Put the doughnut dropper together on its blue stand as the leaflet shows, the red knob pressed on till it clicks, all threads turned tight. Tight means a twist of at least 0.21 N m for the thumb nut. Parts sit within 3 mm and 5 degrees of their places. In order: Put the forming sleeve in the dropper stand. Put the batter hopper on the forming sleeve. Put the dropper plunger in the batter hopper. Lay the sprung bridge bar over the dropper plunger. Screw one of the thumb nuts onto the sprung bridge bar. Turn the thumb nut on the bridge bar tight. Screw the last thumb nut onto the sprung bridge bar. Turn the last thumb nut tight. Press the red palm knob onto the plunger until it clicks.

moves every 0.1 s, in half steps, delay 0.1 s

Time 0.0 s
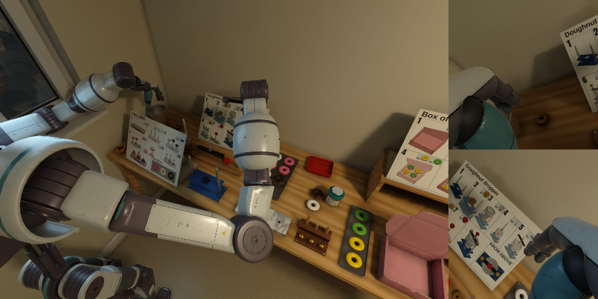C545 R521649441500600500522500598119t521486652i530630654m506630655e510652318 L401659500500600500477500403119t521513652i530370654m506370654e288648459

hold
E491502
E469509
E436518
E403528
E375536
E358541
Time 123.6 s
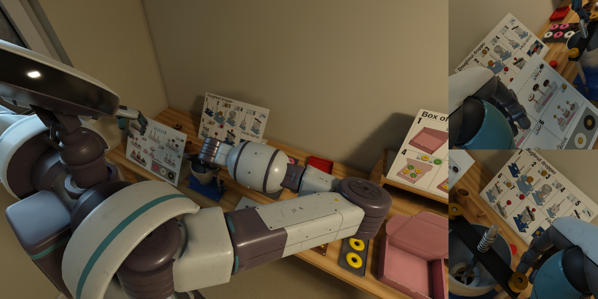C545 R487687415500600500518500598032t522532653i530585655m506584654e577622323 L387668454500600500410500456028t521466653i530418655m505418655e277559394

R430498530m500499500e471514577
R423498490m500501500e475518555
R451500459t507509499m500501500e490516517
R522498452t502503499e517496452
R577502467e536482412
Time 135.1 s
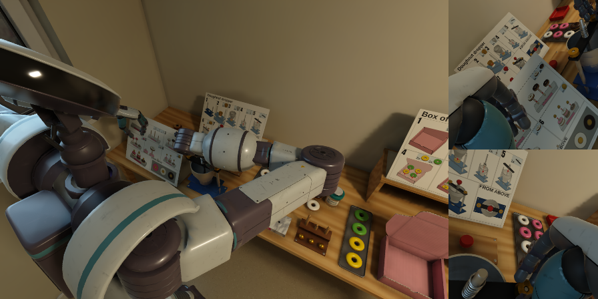C545 R481687416500600500586500552015t517541652i531575654m505579654e562622354 L387668454500600500410500456028t521466653i530418655m505418655e276559394

R505498496499516498500t514533487m501486494e492482516
R507498495500516500500e492482516
R506498493500516500500e492480516
R504500494498518501500e492482516
R501500497500500500500t515533486e500500500
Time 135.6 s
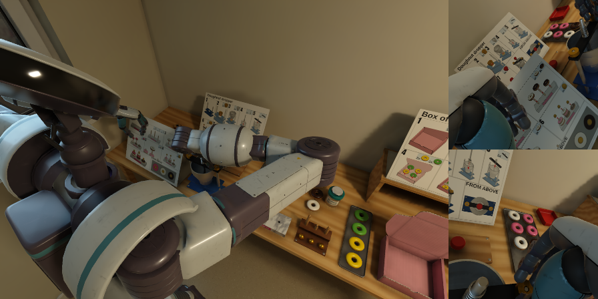C545 R481687416500600500591500541015t517541652i531574654m505579654e560617358 L387668455500600500410500456028t521466653i530418655m505418655e276559394

R501500497 L501500497
hold
hold
hold
Rt514531488
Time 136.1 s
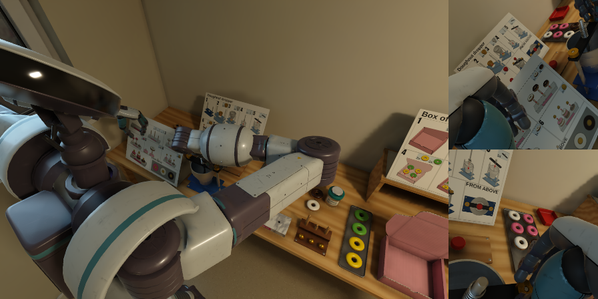C545 R481687416500600501590500544015t518541652i531575654m505579654e560618357 L387668454500600500410500456028t521466653i530418655m505418655e277559394

R501500497500502500500t507516496i499491497m501493498e501488502
R501500497500500500500t500499500i500500501m500499500e500478504
Ri500501500m500501500e500482504
R501500497
Rt501500499i500501499m500501499
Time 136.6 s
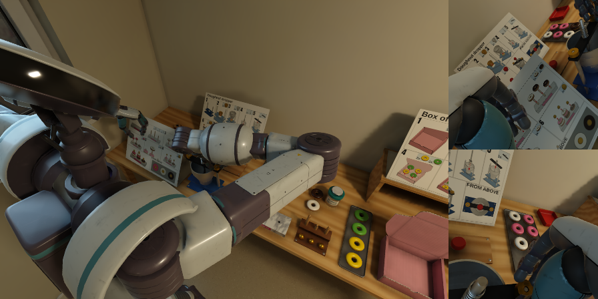C545 R481687416500600501589500545019t517539652i531576654m504581655e560615358 L387668454500600500410500456028t521466653i530418655m505418655e277559394

R502496499t501499500m500501500
R503474501t501495500i499505500m500505500e499452509
R504452511t503489501i499510500m501508500e494402517
R513446542500496500500t503487501i499514500m501510500e490372517
R522460575498488501500t502488501i499513501m501511500e490404508
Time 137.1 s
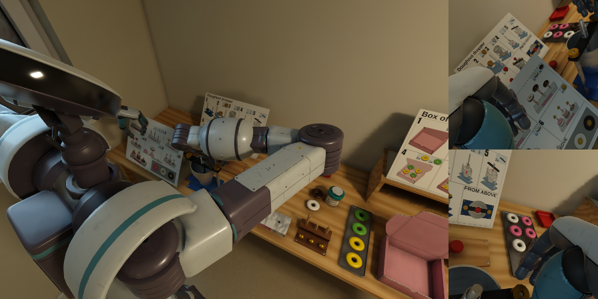C545 R483680419500600501589499545039t520529653i530587654m505589654e559598361 L387668454500600500410500456028t521466653i530418655m505418655e277559394

R528492596498480501500t501490500i500510500m500510500e496458501
R532528599500474500500m500506500e499500503
R530556591500470500500i500503500m500501500e503538501
R527570584502470499500e504554500
R520580576503470501500e499554503
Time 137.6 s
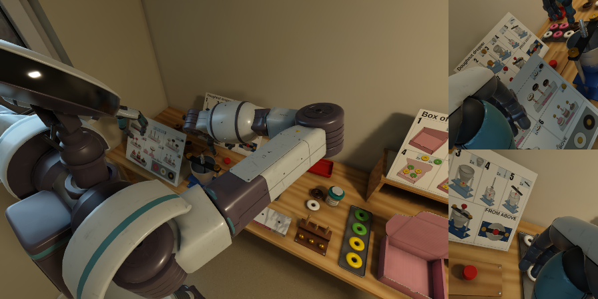C545 R490687443500600499577501564058t521519653i530598654m505597654e558598362 L387668454500600500410499456028t521466653i530418655m505418655e277559394

R516586571503470501500e494548507
R513590568503470501500e491548510
R510596563502470499500e487552512
R508598557502474499500e484556513
R506596547504478500500e481556512
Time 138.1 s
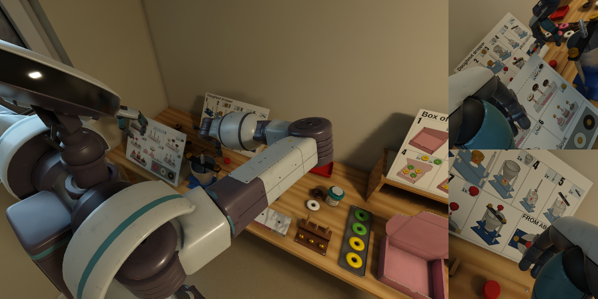C545 R493708460500600498559501580058t521519653i530598655m505597654e554610366 L387668454500600500410500456028t521466653i530418655m505418655e276559394

R502584527e486554508
R503562512503496501500e491544504
R499536503e496526501
hold
hold
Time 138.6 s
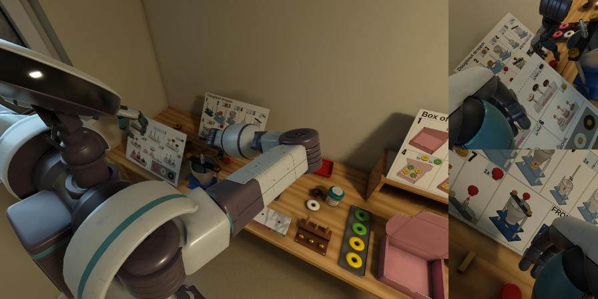C545 R493724465500600499553501585058t521519653i530598655m505597654e552619368 L387668454500600500410500456028t521466653i530418655m505418655e277559394

hold
hold
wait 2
R498502501
hold
hold
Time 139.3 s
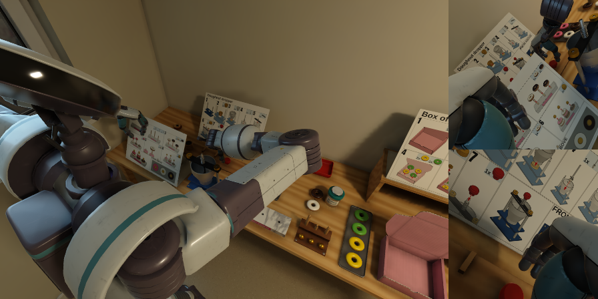C545 R493724465500600499553501585058t521519653i530598655m505597654e551619368 L387668454500600500410500456028t521466653i530418655m505418655e277559394

hold
R499518498
R499538498
R499546498
R500536500e492520501
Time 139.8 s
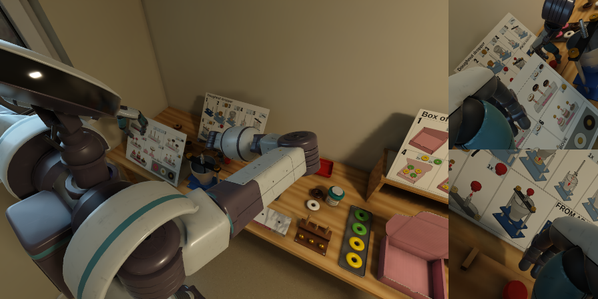C545 R493731465500600499553501585058t521519653i530598655m505597654e550624368 L387668454500600500410500456028t521466653i530418655m505418655e277559394

R500522500
hold
hold
hold
R502500499 L500500500
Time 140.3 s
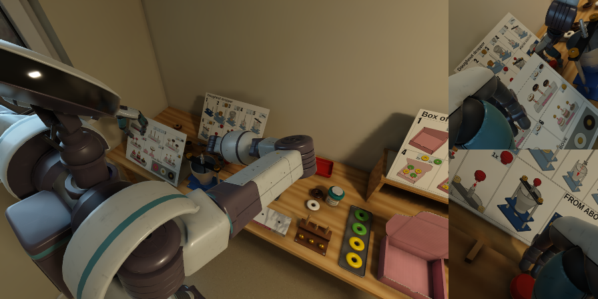C545 R492733465500600499553501585058t521519653i530598655m505597654e549625368 L387668454500600500410500456028t521466653i530418655m505418655e276559394

hold
hold
R502498499
hold
hold
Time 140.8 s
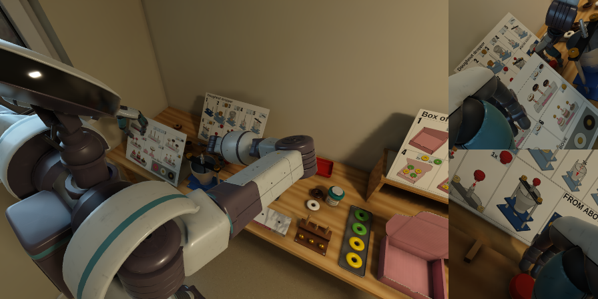C545 R493733465500600499553501585058t521519653i530598655m505597654e550625368 L387668454500600500410500456028t521466653i530418655m505418655e276559394

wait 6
R498500501
hold
hold
hold
Rt500504500i500497500m500497500
Rt500506500i500495500m500495500
Ri500495500m500495500
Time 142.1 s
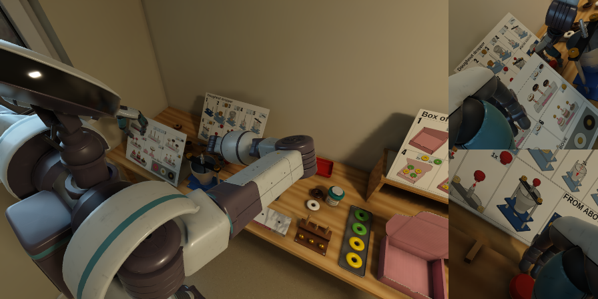C545 R493733465500600499553501585052t521522653i530595655m505594654e550625368 L387668454500600500410500456028t521466653i530418655m505418655e276559394

Rt500504500i500495500m500495500
Rt500503500i500495500m500495500
Rt500503500i500495500m500495500
Rt500503500i500495500m500495500
Rt500503500i500495500m500495500
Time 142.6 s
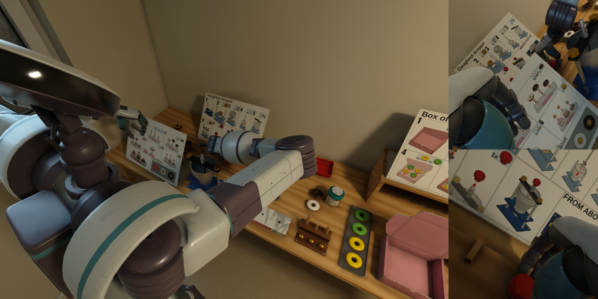C545 R493733465500600499553501585038t521527653i530586655m506586654e550625368 L387668454500600500410500456028t521466653i530418655m505418655e276559394

Rt500503500i500495500m500495500
Rt500503500i500495500m500495500
Rt500499500i500500499m500495500
Rt500501500i500498500m501500500
Rt501514498i500491498m500497499
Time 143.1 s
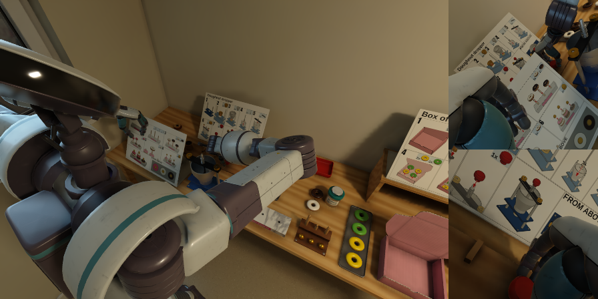C545 R493733465500600499553501585035t521527653i530584655m506581655e550625368 L387668454500600500410500456028t521466653i530418655m505418655e276559394

Rt502526494i500483496m500494497
R499488498t502527493i500483495m500492497
R494466491t503527492i499481494m501490496
R489438483t503527492e515460494
R482418473t503528492i499480494e519444493
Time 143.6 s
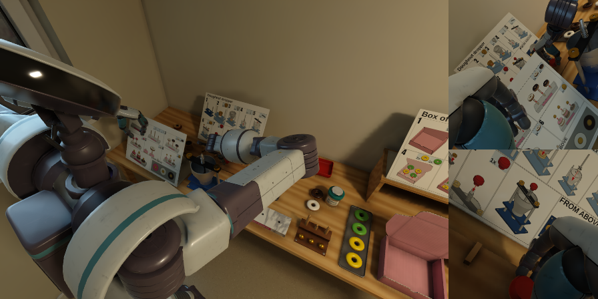C545 R491724462500600500553500585031t521531653i530582655m506581654e552621367 L387668454500600500410500456028t521466653i530418655m505418655e276559394

R478406466t503530491i499479493m500489496e520440490
R474404463t504534489i499476492m500488496e519440488
R476410467498492501500t504537487i499475491m501487495e520440485
R480422471498478501500e521440478
R483434474497468499500e524444473
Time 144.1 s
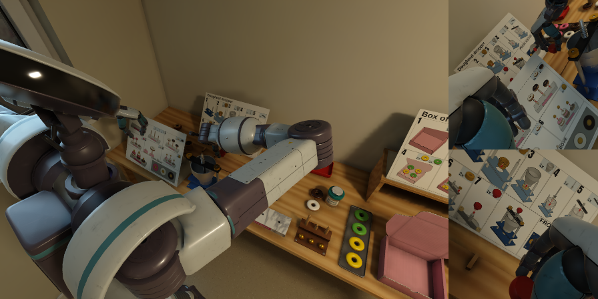C545 R486703454500600500547500588030t521531653i530582655m506581654e557605363 L387668454500600500410500456028t521466653i530418655m505418655e277559394

R484436476498464501500e524444469
R483438474498462501500e523446467
R484436476500462500500e523444465
R483438474498464501500e518444465
R483438474498464501500e516446465
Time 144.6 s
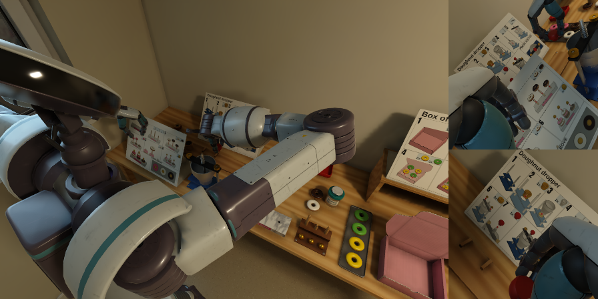C545 R481685447501600500512500599030t521531653i530582655m506581654e563591355 L387668454500600500410500456028t521466653i530418655m505418655e276559394

R482438473499464503500e515444464
R479442470499462503500
R478442468498462501500
R475446465498462501500
R473454459498464501500e505450470
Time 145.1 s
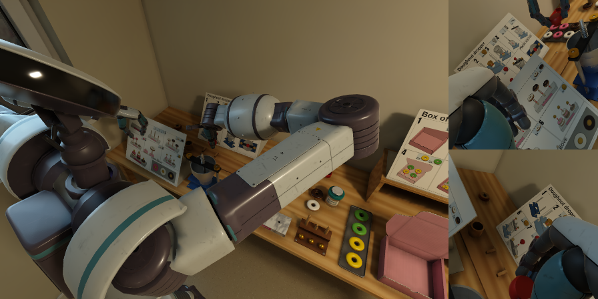C545 R476671439501600500482500598030t521531653i530582655m506581654e566577346 L387668454500600500410500456028t521466653i530418655m505418655e276559394

R469462454499464503500e503454471
R465472450499464503500
R465486445498466501500
R466504449498474501500
R474516463
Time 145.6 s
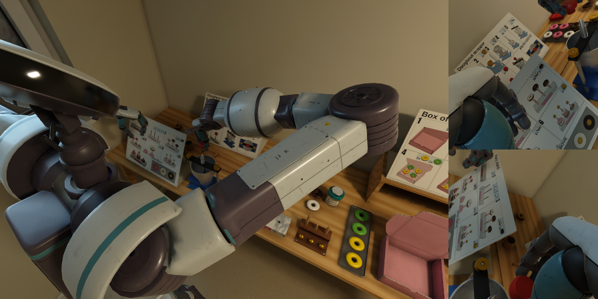C545 R467666425501600500453500588030t521531653i530582655m506581654e567570340 L387668454500600500410500456028t521466653i530418655m505418655e276559394

R485520478
hold
R499502498
hold
Rt505536487i499474491
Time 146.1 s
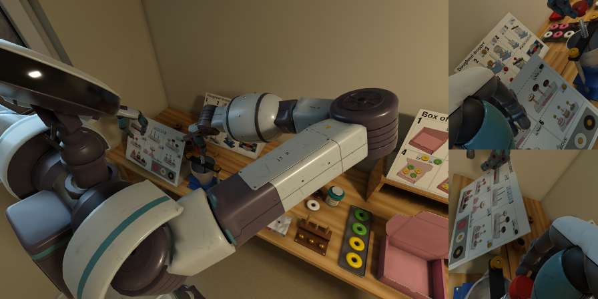C545 R466668423500600500453500588030t521531653i530582655m506581654e568572340 L387668454500600500410500456028t521466653i530418655m505418655e276559394

R500504500
R500510504e499502507
R500512504e499504507
Re500502504
hold
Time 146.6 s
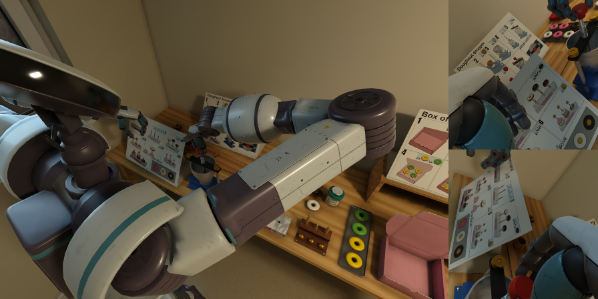C545 R466670424500600500453500588030t522531653i531582655m506581654e568573341 L387668454500600500410500456028t521466653i530418655m505418655e277559394

hold
R500500500
R501502502
R501506502
R501510502
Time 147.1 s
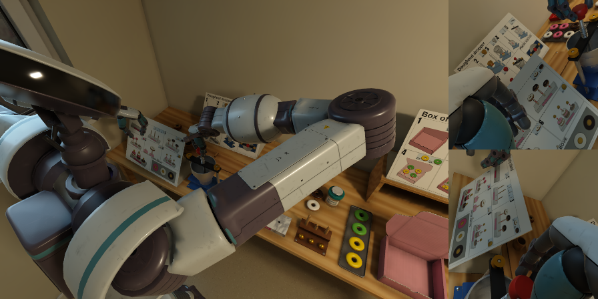C545 R466670424500600500453500588030t522531653i531582655m506581654e568573342 L387668454500600500410500456028t521466653i530418655m505418655e277559394

R501512502
R500512500
R500510500
R500510500
R500510500
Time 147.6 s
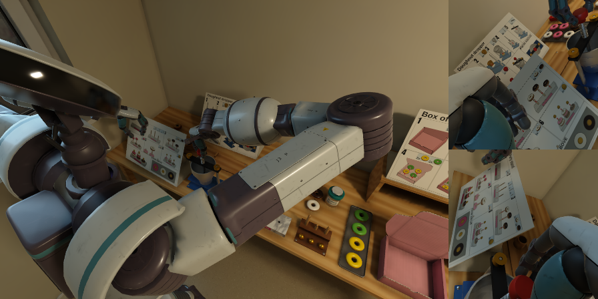C545 R466673424500600500453500588030t522531653i531582655m506581654e568576343 L387668454500600500410500456028t521466653i530418655m505418655e277559394

R500512500
R500512500
R500512500
R500510500
R499514498
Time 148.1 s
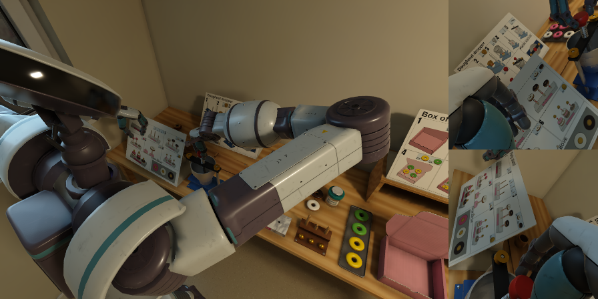C545 R466675424500600500453500588030t522531653i531582655m506580654e568578343 L387668454500600500410500456028t521466653i530418655m505418655e277559394

R501518497
R502522499
R502524499
R501500502500500500500
R502500499
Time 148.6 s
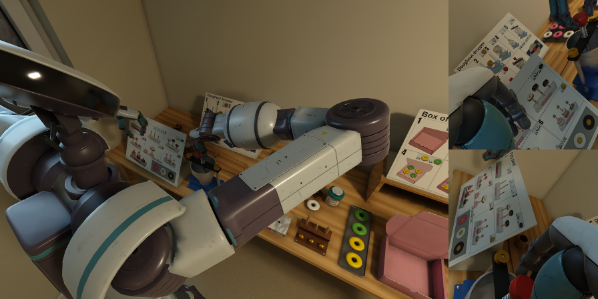C545 R466676424500600500453500588030t522531653i531582655m506580654e568579343 L387668454500600500410499456028t521466653i530418655m505418655e277559394

hold
hold
hold
hold
Rt503533490i498477493m500488496
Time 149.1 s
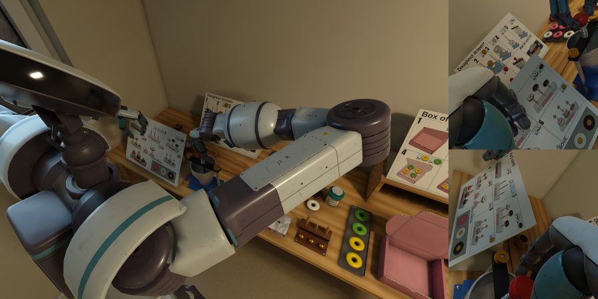C545 R466676424500600501453499588030t522531653i531582655m506580654e569579343 L387668454500600500410500456028t521466653i530418655m505418655e277559394

R499502498497498499500t501515496i499490497m500495498
Rt500499500i501500500m501500500
Ri501500500m501500500
R500502500500500500500i500501500m500501500
R500498500t501500500
R500478500t500499500i500502500m500502500
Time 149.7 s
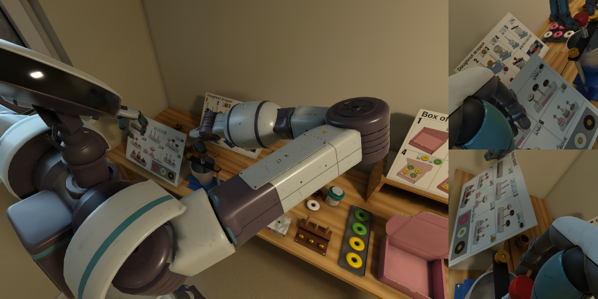C545 R466676424500600500452500588035t522528653i531584655m506583655e568579343 L387668454500600500410500456028t521466653i530418655m505418655e277559394

R505454496500504500500t500495500i500505500m500507500
R525442477500512500500t500492500i499509500m500511500e510456455
R548448453500520500500t500492500i499510500m500512500e523462424
R569468436500524500500m500507500e536484401
R578488427498524501500e538502392
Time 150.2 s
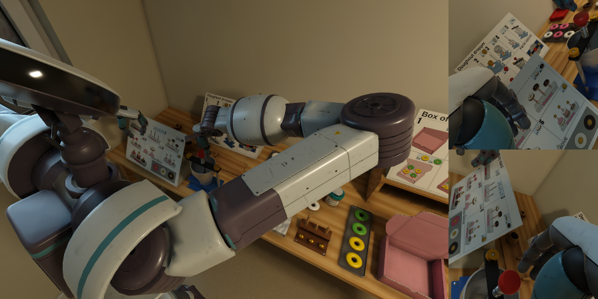C545 R474664416501600501463500593055t522520653i530595655m506596655e573571328 L386668454500600500410500456028t521466653i530418655m505418655e276559394

R582506426498524501500e537516388
R581508428499524498500e531518384
R577514430497522499500e524524384
R572516432497520499500t500501501e520524389 L498502501
R559514444499518498500e511522409
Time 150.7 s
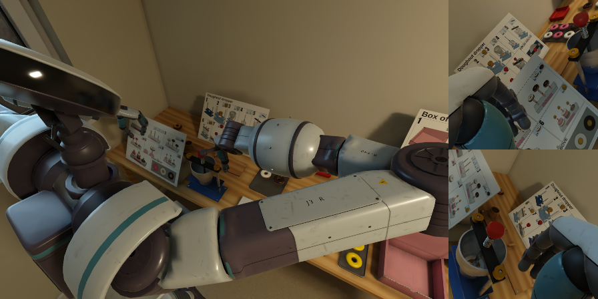C545 R495666398500600500483500599056t522519653i530596655m506596655e581577297 L387668454500600500410500456028t521466653i530418655m505418655e277559394

R544512459499514498500t500501500e504516436
R525504481
R507506495
hold
hold
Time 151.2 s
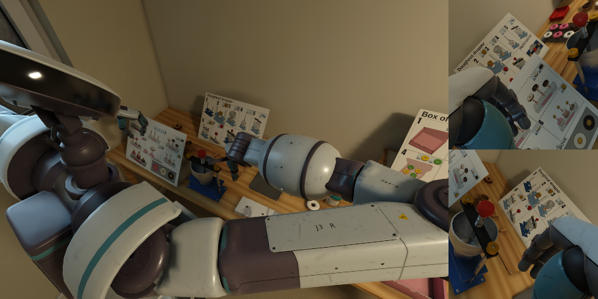C545 R501668392500600500489500599055t522520653i530596655m506596655e582579288 L387668454500600500410500456028t521466653i530418655m505418655e277559394

hold
hold
hold
hold
hold
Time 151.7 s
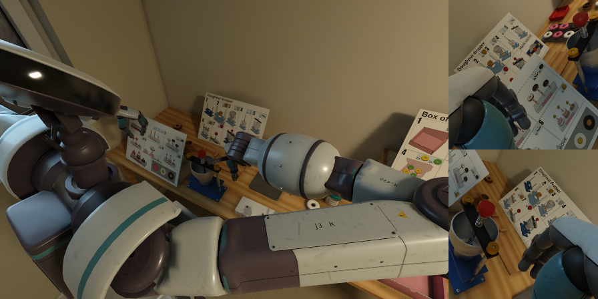C545 R501668392501600500489500599055t522520653i530596655m506596655e582579288 L387668454500600500410500456028t521466653i530418655m505418655e277559394

hold
hold
hold
hold
hold
hold
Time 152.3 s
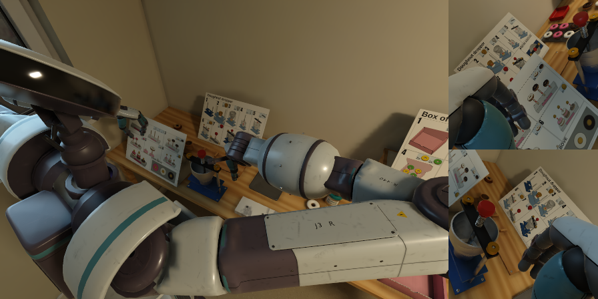C545 R501668392501600500489500599055t522520653i530596655m506596655e582579288 L387668454500600500410500456028t521466653i530418655m505418655e277559394

hold
hold
hold
hold
hold
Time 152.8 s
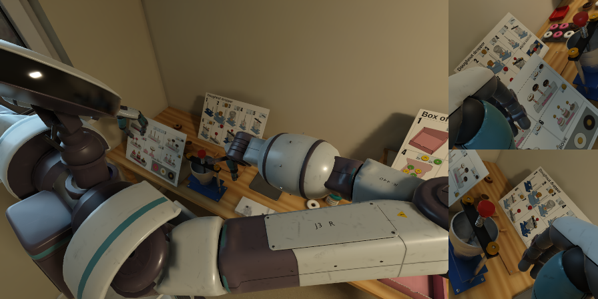C545 R501668392501600500489500599055t522520653i530596655m506596655e582579288 L387668454500600500410500456028t521466653i530418655m505418655e277559394

done
